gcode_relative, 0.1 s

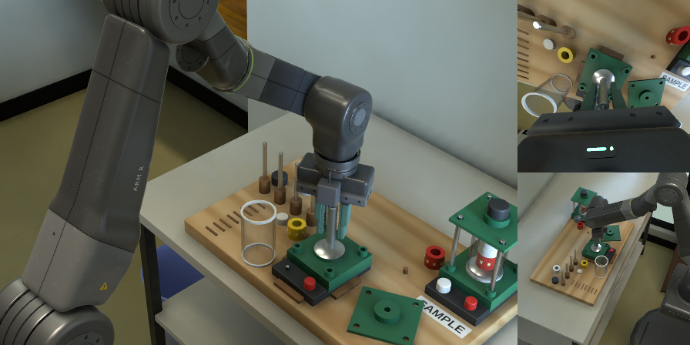R 549 -7 117, 0 0 -100, 46 -89 0, 24. Base. Camera -182 -663 946, 53 60 -59, 75 -66 0

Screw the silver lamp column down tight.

G91 G1 X0.0 Y0.5 Z-0.3 A0.0 B0.0 C0.0 S30.3
